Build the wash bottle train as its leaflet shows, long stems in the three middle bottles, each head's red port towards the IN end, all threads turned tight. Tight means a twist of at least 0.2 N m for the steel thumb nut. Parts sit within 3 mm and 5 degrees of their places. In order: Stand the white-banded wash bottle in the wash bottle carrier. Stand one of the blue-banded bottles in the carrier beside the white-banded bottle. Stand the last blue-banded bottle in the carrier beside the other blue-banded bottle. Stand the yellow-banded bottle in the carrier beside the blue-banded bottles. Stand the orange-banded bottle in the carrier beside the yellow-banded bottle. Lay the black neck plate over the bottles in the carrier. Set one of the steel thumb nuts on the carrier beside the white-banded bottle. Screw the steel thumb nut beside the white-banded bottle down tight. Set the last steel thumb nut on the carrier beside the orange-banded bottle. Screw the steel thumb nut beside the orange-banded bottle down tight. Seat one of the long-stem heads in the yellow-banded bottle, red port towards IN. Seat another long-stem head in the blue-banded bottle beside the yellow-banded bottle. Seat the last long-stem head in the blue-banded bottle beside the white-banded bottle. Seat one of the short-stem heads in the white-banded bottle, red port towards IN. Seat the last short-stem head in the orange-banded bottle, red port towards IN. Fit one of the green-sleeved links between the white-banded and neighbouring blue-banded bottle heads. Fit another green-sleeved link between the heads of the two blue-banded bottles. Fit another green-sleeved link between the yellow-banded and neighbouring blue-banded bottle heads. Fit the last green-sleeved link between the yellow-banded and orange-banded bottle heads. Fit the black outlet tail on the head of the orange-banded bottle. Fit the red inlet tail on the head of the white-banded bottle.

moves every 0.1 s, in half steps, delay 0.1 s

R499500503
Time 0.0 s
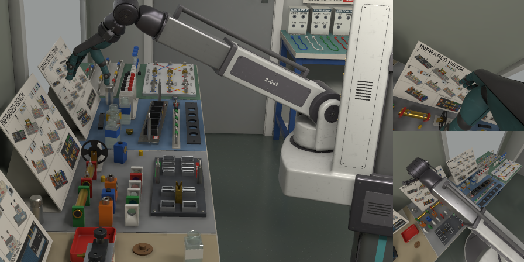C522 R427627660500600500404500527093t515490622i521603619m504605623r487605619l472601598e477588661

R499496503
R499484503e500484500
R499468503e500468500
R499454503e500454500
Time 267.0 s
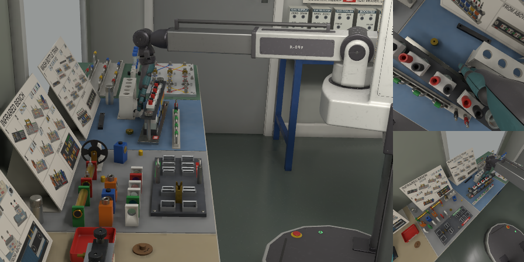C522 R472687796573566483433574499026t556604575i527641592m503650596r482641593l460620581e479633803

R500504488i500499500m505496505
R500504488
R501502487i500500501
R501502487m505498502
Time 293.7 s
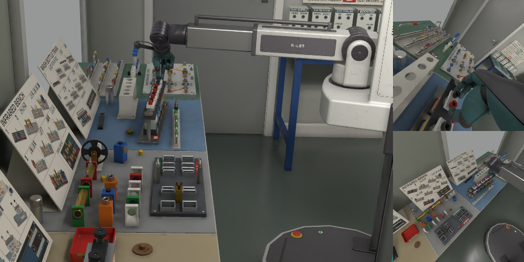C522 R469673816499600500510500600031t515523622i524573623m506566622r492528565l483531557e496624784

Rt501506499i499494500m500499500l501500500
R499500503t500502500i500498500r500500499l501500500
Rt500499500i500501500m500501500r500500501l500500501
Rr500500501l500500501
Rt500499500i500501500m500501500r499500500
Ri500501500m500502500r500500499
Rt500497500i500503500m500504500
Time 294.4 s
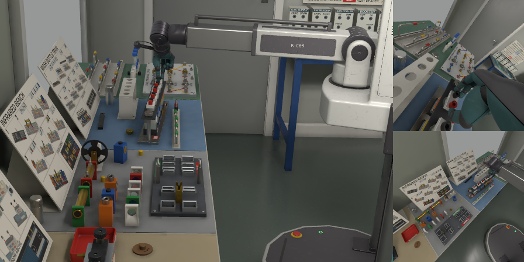C522 R469673816499600500510500600034t514522622i524574623m506567622r492528565l483531558e496624784

Rt500495500i500504500m500508500r500500503l500500502
Rt500496500i500502500m500507500r499501506l501499505
Rt501499500m500505500l500501508
Rl500501505
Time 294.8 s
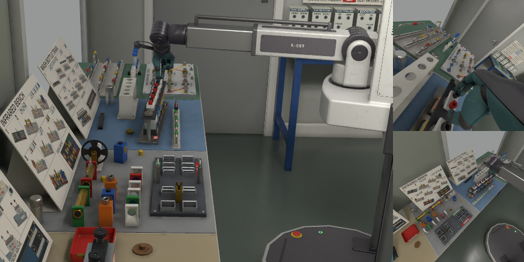C522 R469673816499600500510500600043t514518622i524578623m506574623r492528568l483530559e496624784

Rr500502505l500501504
Ri499499499r500502505
R500490500r500501503l500501502
R500472500i500497500r500501503l500501505
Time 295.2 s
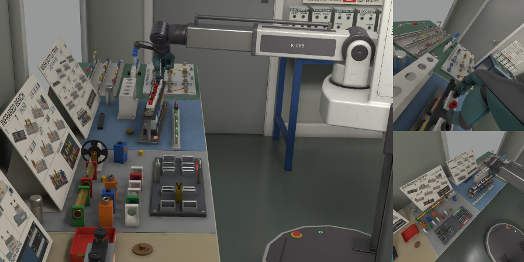C522 R469673816499600500510500600043t515518622i524577623m506576623r492531575l482531565e496624784

R500466496500494500500t500501500i500500501
R499470491500482500500t500506499i500498500m500498500r500500501l500500503
R498482489500470500500t500502500m500499500r500500501l500501502
R498490489500460500500t500501500m500498500
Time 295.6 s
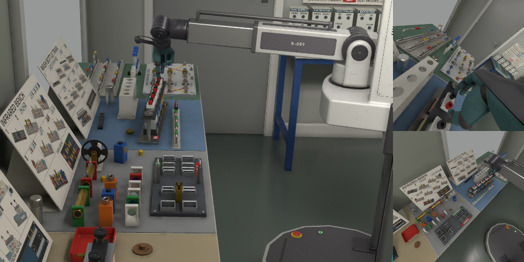C522 R469668815499600500504500600041t515520622i524576623m506576623r492531578l482532569e497619783

R499494487500452500500
R499496484500446500500
R498498482500440500500
R498498482500436500500
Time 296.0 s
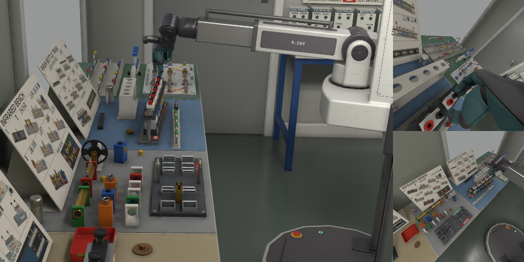C522 R469666812499600500471500596038t515521622i523574623m506574622r492531579l482532570e506618783

R497498481498436501500
R497498481498436501500
R498498482498436501500
R498498482500436500500
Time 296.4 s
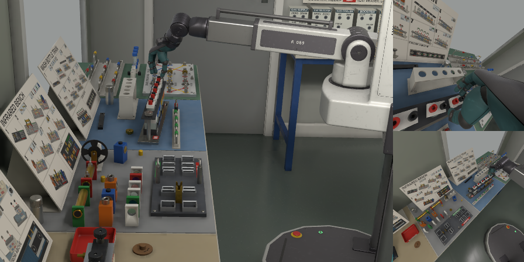C522 R468666807500600500431500572038t515521622i523574623m506574622r492531579l482533570e515618785

R498498482500440500500
R497500485498446501500
R499502487497454499500
R498504489497460499500
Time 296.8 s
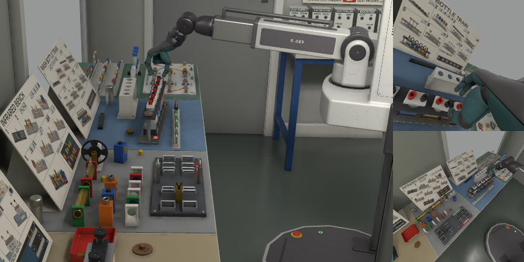C522 R468665804500600501407500536038t515521622i523574623m506574622r492531579l482533570e520617791

R499512491497472499500
R499522491498484501500
R498520494500494500500
hold
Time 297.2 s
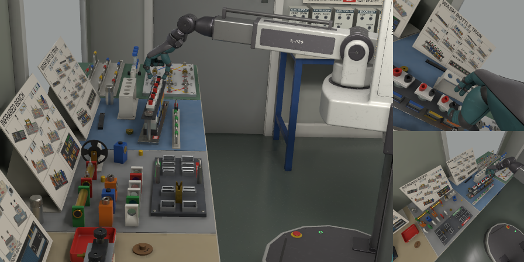C522 R468668801500600500401500515038t515521622i523574623m506574622r492531579l482533570e520619794

hold
R500502500
R499512498
R499522498
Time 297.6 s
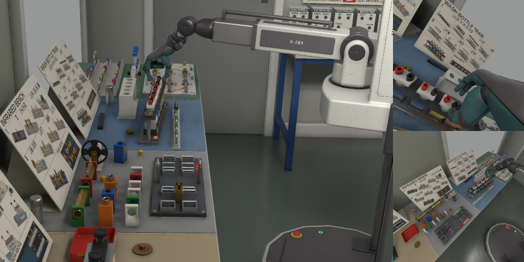C522 R468669801500600500401500515038t515521622i523574623m506574622r492531579l482533570e520620794

R500526500
R500526500
R498524501
R498522501
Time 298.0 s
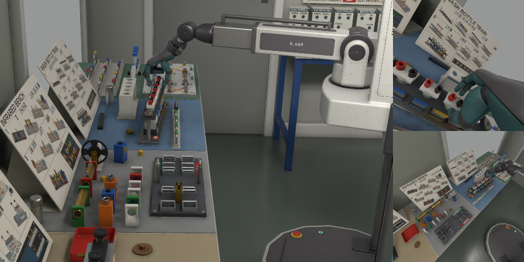C522 R468675800500600500401500515038t515521622i523574623m506574622r492531579l482533570e520624793

hold
hold
R501500502t500501500m500499500
Rt500504500i500496500m500496500
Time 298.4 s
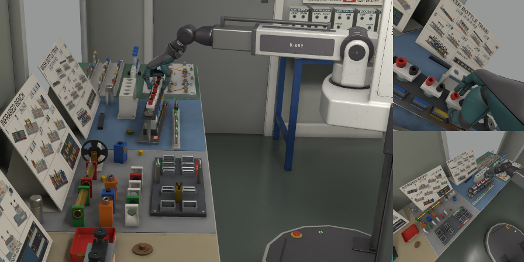C522 R468677800500600500401500515038t515521622i523574623m506574622r492531579l482533570e520627793

hold
Rt500504500m500496500
Rt500504500i500497500m500496500
Rt500504500i500497500m500496500
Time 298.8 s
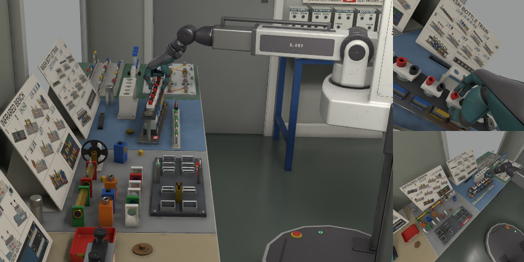C522 R468677800500600500401500515030t515525622i523570623m506569622r492531579l482533570e520627793

Rt500504500i500497500m500496500
Rt500504500i500497500m500496500
Rt500499500i500496500m500501500
hold
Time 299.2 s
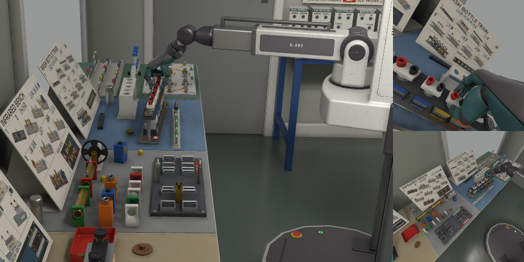C522 R468677800500600500401500515024t515528622i523567623m506566623r492531579l482533570e520627793

Rt500504499i500500499m500498499r500500499
Rt500509498i500498499m500495499r500499496l501499498
Rt501511497i499497499m500494498l501499496
Ri499496500m500495499r500499496
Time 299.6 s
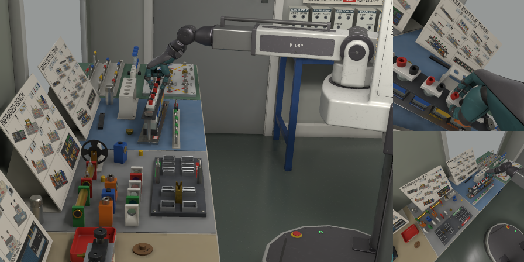C522 R468677800500600500401500515023t515529622i524567622m506566623r492531577l482532569e520627793

Rt500508498r500499496l502499496
Ri500495499r500499496l502500496
Rr500499496l501500496
Ri500496499m500495498r500499496l501499496
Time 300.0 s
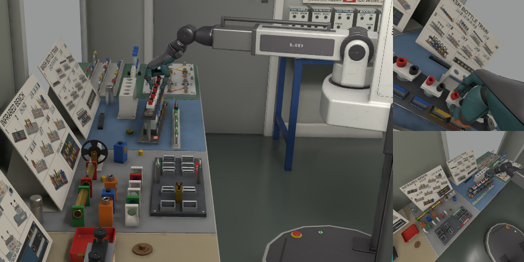C522 R468677800500600500401500515022t515529622i523566623m506566623r492530573l484531564e520627793

R498500501500496500500r500499496l500499496
R498500501500490500500r500499496l500499496
R499500503500488500500r500499496
R499500503500488500500r500499496l500501498
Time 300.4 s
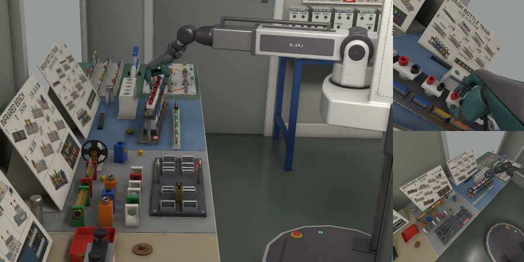C522 R468677800500600500401500510022t515529622i524566623m506566623r492529569l483530559e520627794

R499500503500490500500
R500500500500492500500r500500497
hold
hold
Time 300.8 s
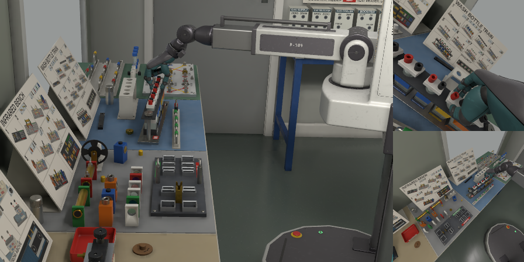C522 R468677800500600501400500504022t515529622i524566623m506566623r492528566l483531557e520627796

R499500503
Rt501509497r500501498
Rt501507498i500498500m500496499
Rt500502500i500499500m500499500r500500499
Rt500499500i500500499m500501500r500499501
Ri500501500
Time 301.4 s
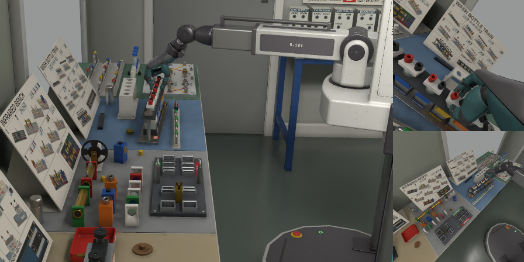C522 R468677800500600501400500504023t515528622i524567623m506566623r492529565l483531557e520627796

Rt500499500m500501500
Rt500499500i500501500m500501500
Rt500497500i500503500m500503500
Rt500496500m500504500
Rr500501502l500500502
Ri500502500m500502500r499501505l499501505
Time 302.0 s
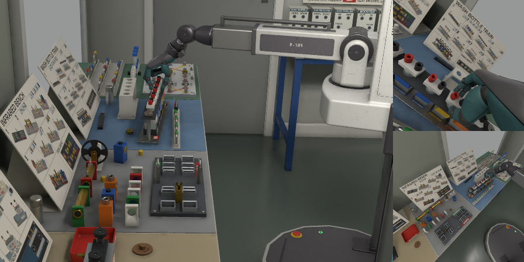C522 R468677800500600501400500504030t515525622i524570623m506570623r492528566l483531557e520627796

Rr499501506l499500506
Rr499502508l499501509
Rr500502506l500500506
Rr500501503
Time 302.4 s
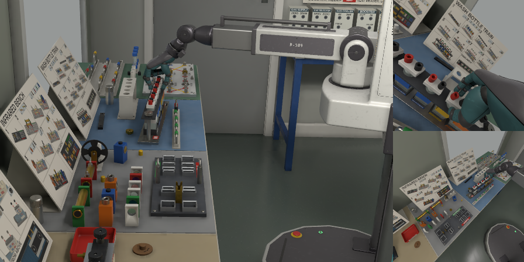C522 R468677800500600501400500504033t515523622i524572623m506572623r492529572l482531563e520627796

Rr500501503l500501502
Rl500501502
Rl500501504
R498498501
R498484501l500500501
R500464500l500500501
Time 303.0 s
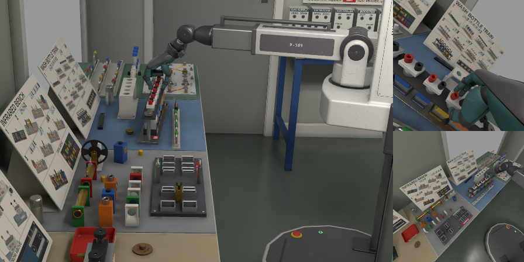C522 R468677800500600501400500504033t515523622i524572623m506572623r491531578l482532570e520627796

R503438493
R506422480t500502500m500498500
R516432451t500504500i500496500m500496500
R526458426500498500500t500504500
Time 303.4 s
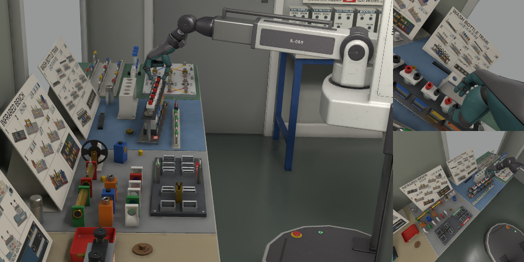C522 R468665798500600501400500504033t515523622i524572623m506571623r491531578l482532570e520617794

R531490411
R530514407497496499500t500505499i499500500m500497499r500500499l501500499
R531526404497496499500t500501500m500499500l501500500
R532528406i500499500
